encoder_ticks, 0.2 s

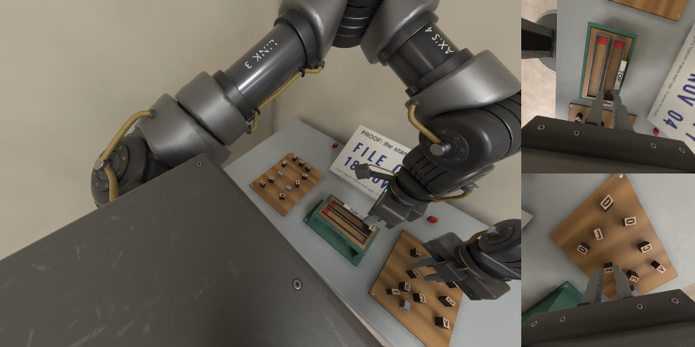R joints 112 19 -124 119 -57 6 25, 449 -161 59, 0 0 -100, -33 -94 0, 21. L joints 117 0 -109 112 -63 18 116, 418 7 136, 0 1 -100, 100 8 0, 17. Torso joints 663. Base. Camera 97 56 550, 38 45 -81, 77 -64 0
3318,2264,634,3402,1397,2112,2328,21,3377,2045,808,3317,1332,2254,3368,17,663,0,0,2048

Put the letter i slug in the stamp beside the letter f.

3305,2265,630,3400,1402,2095,2318,26,3360,2045,800,3318,1338,2238,3362,0,663,0,0,2048
